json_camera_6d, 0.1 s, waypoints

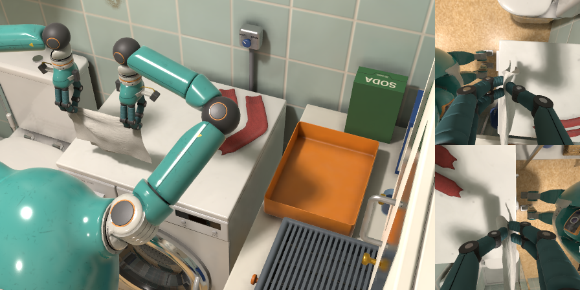R -228 -64 1586, 0 74 68, -38 63 -68, 0, tips 0 -7 144, 12 9 145, -12 11 145. L -420 -115 1644, 1 73 69, 38 -64 67, 0, tips 0 5 145, 12 -11 145, -12 -11 145. Base. Camera 2181, -3 -69 -72
{"right": {"position": [-0.228, -0.064, 1.586], "rotation": [0.925, 0.254, -0.282, -0.379, 0.628, -0.679], "gripper": 0.000, "thumb": [0.000, -0.007, 0.144], "index": [0.012, 0.009, 0.145], "middle": [-0.012, 0.011, 0.145]}, "left": {"position": [-0.420, -0.115, 1.644], "rotation": [-0.923, -0.253, 0.288, 0.384, -0.637, 0.668], "gripper": 0.000, "thumb": [0.000, 0.005, 0.145], "index": [0.012, -0.011, 0.145], "middle": [-0.012, -0.011, 0.145]}, "base": [0.000, 0.000, 0.000]}

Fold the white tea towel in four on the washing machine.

{"right": {"position": [-0.228, -0.064, 1.587], "rotation": [0.925, 0.254, -0.282, -0.379, 0.629, -0.679], "gripper": 0.000, "thumb": [0.000, 0.019, 0.127], "index": [0.012, -0.011, 0.135], "middle": [-0.012, -0.008, 0.135]}, "left": {"position": [-0.420, -0.115, 1.645], "rotation": [-0.923, -0.255, 0.288, 0.385, -0.636, 0.669], "gripper": 0.000, "thumb": [0.000, -0.024, 0.126], "index": [0.012, 0.009, 0.135], "middle": [-0.012, 0.011, 0.135]}, "base": [0.000, 0.001, 0.000]}
